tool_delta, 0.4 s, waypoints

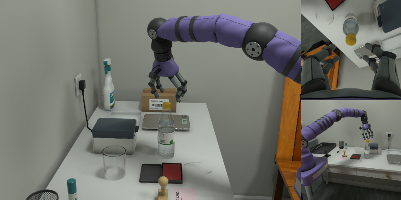R 70 366 1121, 17 95 26, -84 0 54, 72, tips 18 -45 146, 18 42 147, -18 41 147, -18 -41 147. Camera 614, 0 33 94, 100 0 0

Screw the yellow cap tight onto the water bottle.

R490453452500500500498t500503500i500501500m500502500r500498500
